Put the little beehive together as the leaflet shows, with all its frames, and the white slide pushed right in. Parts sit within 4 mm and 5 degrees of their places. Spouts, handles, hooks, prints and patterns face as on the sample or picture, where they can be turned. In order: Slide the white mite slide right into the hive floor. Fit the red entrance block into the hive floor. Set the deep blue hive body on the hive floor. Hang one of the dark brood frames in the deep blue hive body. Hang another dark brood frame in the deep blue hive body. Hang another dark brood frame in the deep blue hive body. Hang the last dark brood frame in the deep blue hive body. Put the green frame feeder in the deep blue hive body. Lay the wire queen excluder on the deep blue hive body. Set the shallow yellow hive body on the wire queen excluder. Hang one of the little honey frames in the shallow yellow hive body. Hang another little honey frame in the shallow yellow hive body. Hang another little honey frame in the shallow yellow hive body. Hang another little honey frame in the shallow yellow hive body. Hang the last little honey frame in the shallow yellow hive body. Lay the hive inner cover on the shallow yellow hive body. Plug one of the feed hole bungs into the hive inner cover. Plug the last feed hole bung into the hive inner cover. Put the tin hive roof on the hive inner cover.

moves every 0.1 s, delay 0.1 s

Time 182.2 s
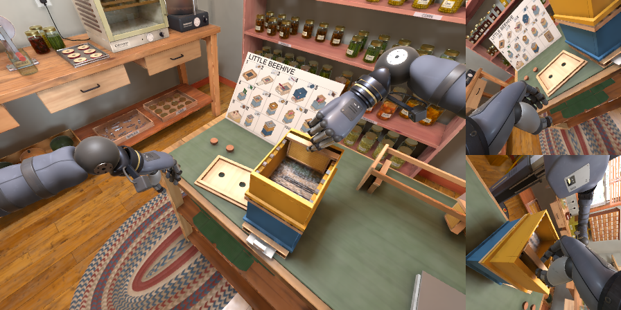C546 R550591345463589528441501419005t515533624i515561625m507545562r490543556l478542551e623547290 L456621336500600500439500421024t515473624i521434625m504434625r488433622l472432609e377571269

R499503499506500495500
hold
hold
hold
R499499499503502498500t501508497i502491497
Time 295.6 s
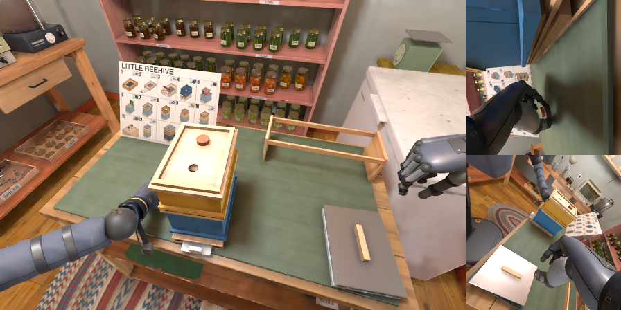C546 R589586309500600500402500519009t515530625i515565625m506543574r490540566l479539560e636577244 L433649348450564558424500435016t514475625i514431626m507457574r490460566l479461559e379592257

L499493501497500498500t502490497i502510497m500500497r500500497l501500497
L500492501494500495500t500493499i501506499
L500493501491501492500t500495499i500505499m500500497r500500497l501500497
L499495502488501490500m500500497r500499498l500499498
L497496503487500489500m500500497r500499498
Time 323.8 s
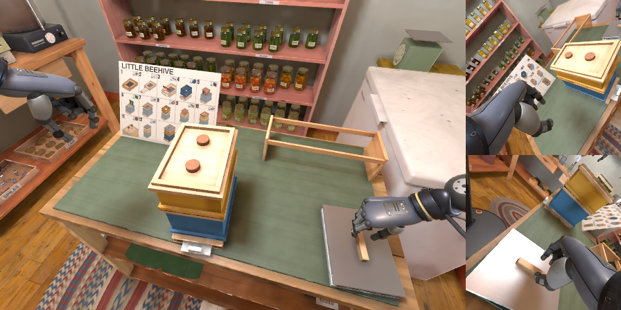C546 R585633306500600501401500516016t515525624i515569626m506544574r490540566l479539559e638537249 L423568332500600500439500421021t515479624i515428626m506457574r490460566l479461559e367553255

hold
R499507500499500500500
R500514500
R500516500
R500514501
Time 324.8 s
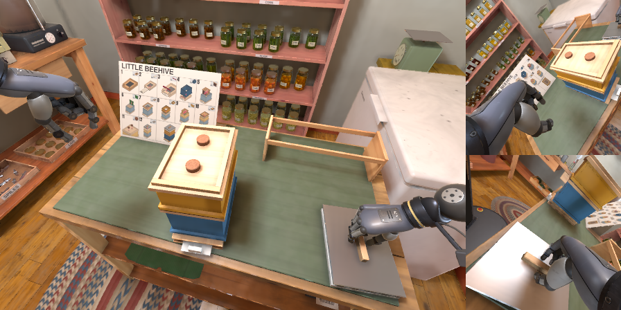C546 R586640306500600500401500516016t515525624i515569626m506544574r490540566l479539559e638543251 L423568332500600500439500421021t515479624i515428626m506457574r490460566l479461559e367553255

R500502500t500504500
Rt500504500i500494500
Rt500504500i500494500
Rt500503500i500494500
Rt500503500i501494500
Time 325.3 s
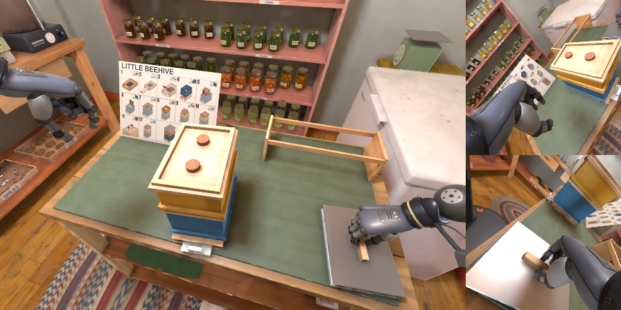C546 R586640306500600500401500516006t515531624i515561626m506544574r490540566l479539559e638543251 L423568332500600500439500421021t515479624i515428626m506457574r490460566l479461559e367553255

Rt500503500i500499499
Rt500504500i500500499
R500498500t500505498i501491497
R500495500t501511496i503483495m500500497r500500497l500500498
R500490500t502517494i504478492l501500497
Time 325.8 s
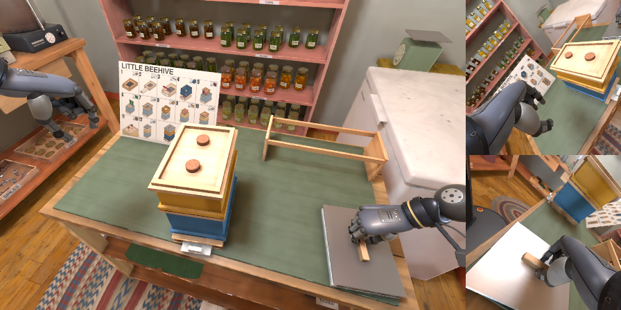C546 R585640306500600500401500516003t515532624i516557625m506544573r491540565l479539559e638542251 L423568332500600500439500421021t515479624i515428626m506457574r490460566l479461559e367553255

R500486500m500500497r500500497
R500483500t502519494i502482493m500500497r500500497l501501498
R500481500m500500497l500500498
R500482500t504519494m500500497r500500497l500500498
R500486500t505518494m500500497r500500497l500500498
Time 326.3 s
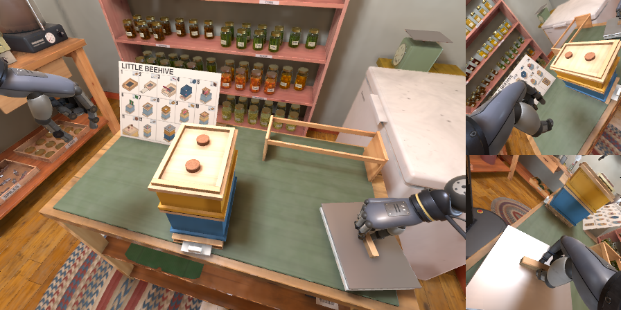C546 R586632306500600500401500516003t513532624i516556626m506544569r491540561l479540555e638537249 L423568332500600500439500421021t515479624i515428626m506457574r490460566l479461559e367553255

R499492500
Rm500500497r499501498l500501498
R500499500
Rm500500497r500501498l500501498
hold
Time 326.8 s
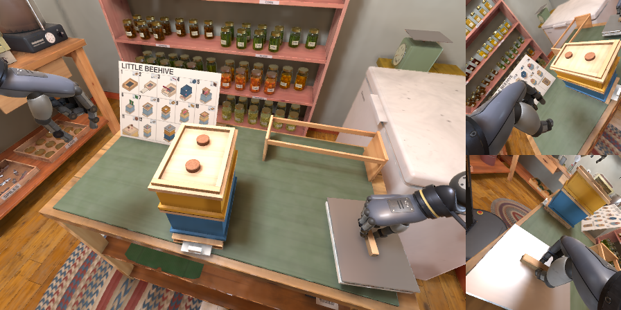C546 R585629306500600500401500516003t515532624i516557626m506544564r490541557l479541552e637535248 L423568332500600500439500421021t515479624i515428626m506457574r490460566l479461559e367553254

hold
R491495507m500501499r499502499l500501499
R482489516
R472485523
R466482528
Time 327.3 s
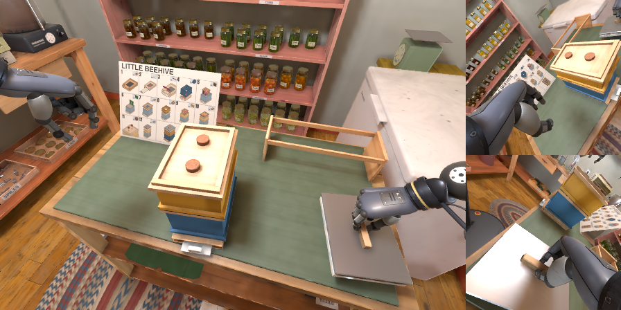C546 R578625312500600500401500516003t515532624i516557626m506545563r490542556l478542551e638541251 L423568332500600500439500421021t515479624i515428626m506457574r490460566l479461559e367553255

R464479529
R465477528
R465474525
R465470521
R466466517
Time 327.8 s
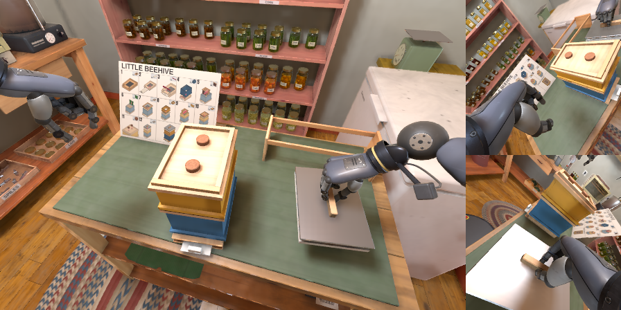C546 R559612326500600500401500516003t515532624i516557626m506545563r490542556l478542551e633571266 L423568332500600500439500421021t515479624i515428626m506457574r490460566l479461559e367553254

R467463512
R469460507
R471459504501500500500
R472458501
R472457500500501500500
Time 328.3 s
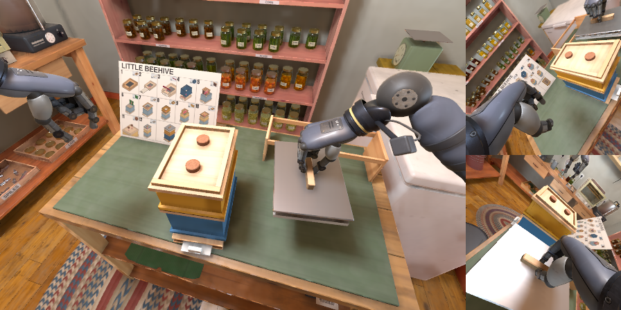C546 R542591330500600500401500516003t515532624i516557626m506545563r490542556l478542551e621578286 L423568332500600500439500421021t515479624i515428626m506457574r490460566l479461559e367553255

R472457499
R471458500
R468461501501500500500
R464465501
R459472502
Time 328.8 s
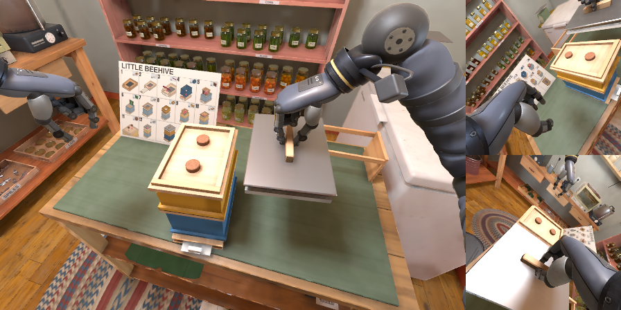C546 R527571331501600501402501517003t515532624i516557626m506545563r490542556l478542551e609572302 L423568332500600500439500421021t515479624i515428626m506457574r490460566l479461559e367553254

R455479503
R453487505
R451494506
R452501505
R453504505
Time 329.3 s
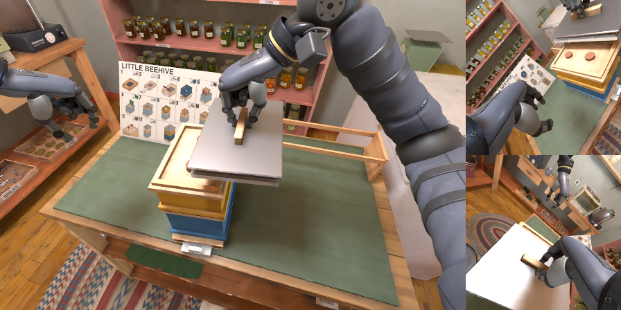C546 R499563333501600501401501517003t515532624i516557626m506545563r490542556l478542551e583564318 L423568332500600500439500421021t515479624i515428626m506457574r490460566l479461559e367553254

R454505506
R457507506
R468511504t503519493i503483493r500501500
R481513502
R493509501
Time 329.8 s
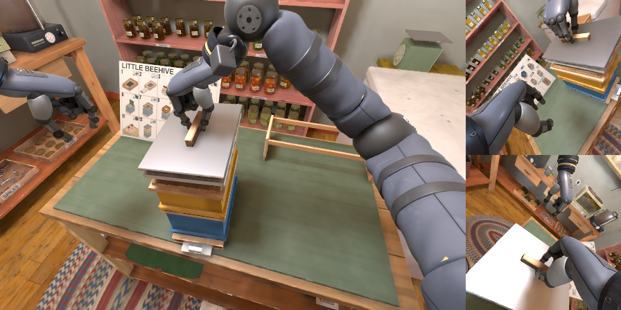C546 R480568335501600501402501517003t515533624i516557626m506545563r490543556l478542551e569564322 L423568332500600500439500421021t515479624i515428626m506457574r490460566l479461559e368553254

hold
hold
hold
R501504499501498501500
R502510499501496501500
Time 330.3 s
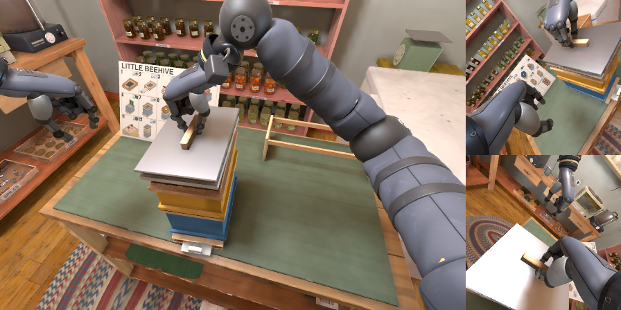C546 R479570335501600501401500517003t516533624i516557626m506545563r490543556l478542551e567565322 L423568332500600500439500421021t515479624i515428626m506457574r490460566l479461559e367553255

R502511500501497501500
R501508500
R501504501
R502502501
R503503501499500502500
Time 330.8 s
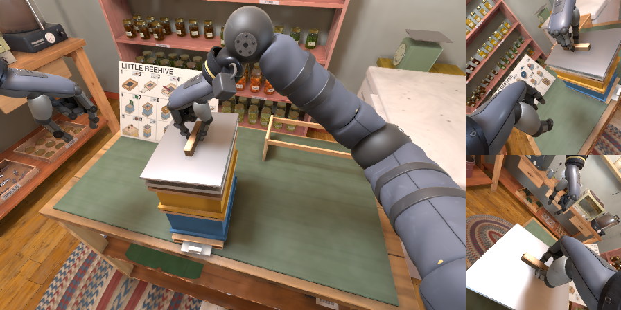C546 R480574336499600503401499513003t516533624i516557626m506545563r490543556l478542551e569569321 L423568332500600500439500421021t515479624i515428626m506457574r490460566l479461559e367553254

R503504501498500503500
R503504501498500503500
R502503501498500503500
hold
hold
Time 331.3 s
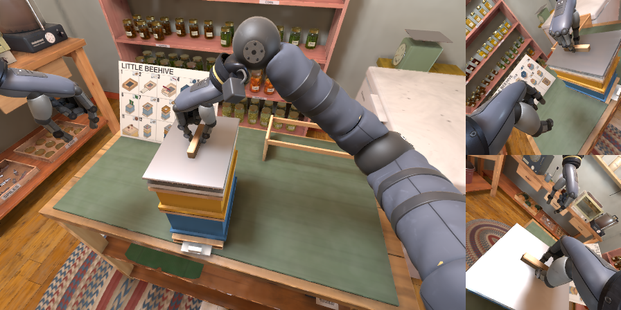C546 R481577336494600499401494514003t516533624i516557626m506545563r490543556l478542551e572573320 L423568332500600500439500421021t515479624i515428626m506457574r490460566l479461559e367553254

hold
hold
R500500499
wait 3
Rt501509497i502490497
R500499499t501500500i500499500
Rt500499500i500502500
Rt500498500i499503500
R501499500t500497500i499503500
Rt500495500i499507499m500500502r500499502l500499501
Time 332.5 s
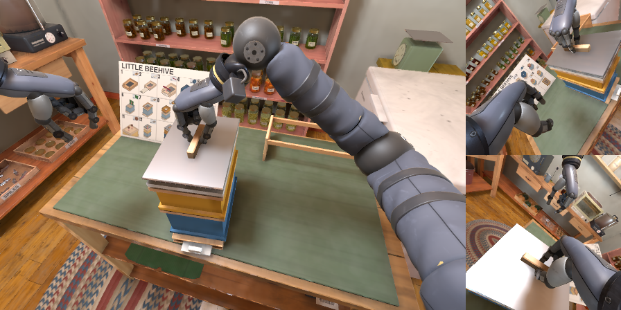C546 R480576336494600499401495514007t516530624i516560626m506545563r490543556l478542551e572573320 L423568332500600500439500421021t515479624i515428626m506457574r490460566l479461559e367553255

R500499500t500497500i500505499m500497504r500500504l501497503
Rt499500500m500500505r500499505l500499504
R500498500t500498500i500504500m500498506r500499503l500499503
R501491500t500489500i500512500m500500507r500497504l501499506
R503482498t500481500i500519500r500498504
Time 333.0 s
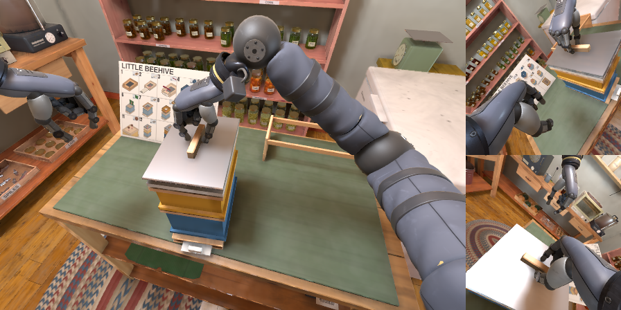C546 R481576336494600499401495514013t515527624i515566625m507543568r490542561l478540554e572572320 L423568332500600500439500421021t515479624i515428626m506457574r490460566l479461559e367553255

R513477493t500475500i500524500m500501503r500499504
R524476488t500475500i500525499m500501502
R533477484t500481499i500520498
R537477481t500487498r500500501
R538478481
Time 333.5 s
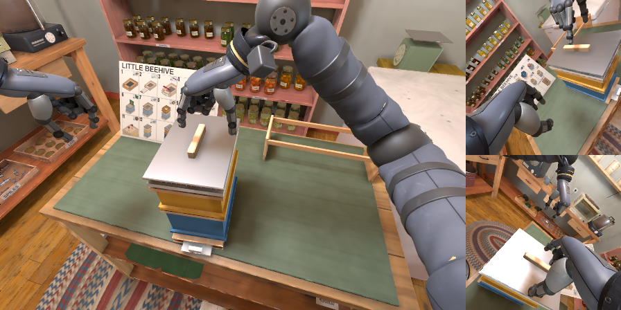C546 R492563331494600500401494514066t515492624i515603624m507544574r490540565l479539559e581566319 L423568332500600500439500421021t515479624i515428626m506457574r490460566l479461559e367553255

R536479482
R528484486t500499500
R520489490
R510494495
hold
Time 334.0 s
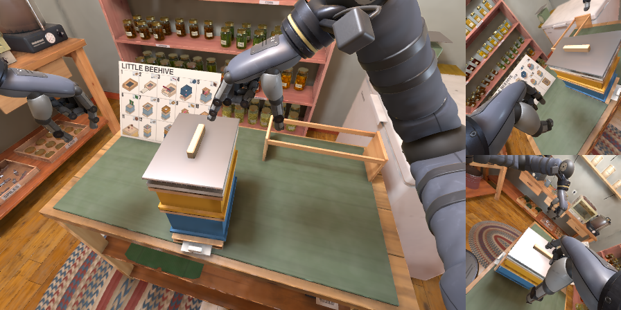C546 R507554323494600500401494514072t515487623i515605624m507544574r490540566l479539559e590563316 L423568332500600500439500421021t515479624i515428626m506457574r490460566l479461559e367554255

hold
hold
hold
hold
hold
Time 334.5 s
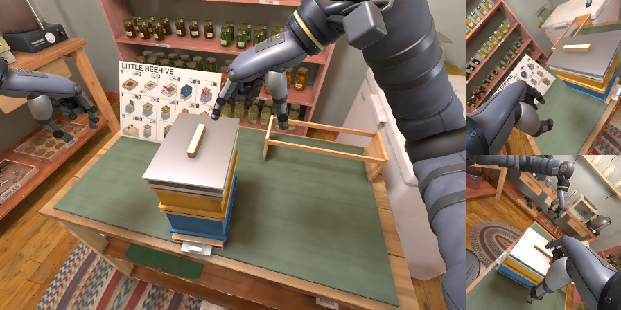C546 R507554323494600499401495514071t515488623i515605624m507544574r490540566l479539559e590563316 L423568332500600500439500421021t515479624i515428626m506457574r490460566l479461559e367553255

hold
hold
hold
hold
hold
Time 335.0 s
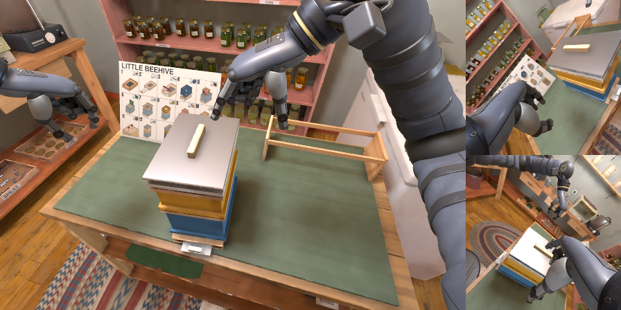C546 R507554323494600499401495514071t515488623i515605624m507544574r490540566l479539559e590563316 L423568332500600500439500421021t515479624i515428626m506457574r490460566l479461559e367553255

hold
hold
hold
hold
hold
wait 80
done
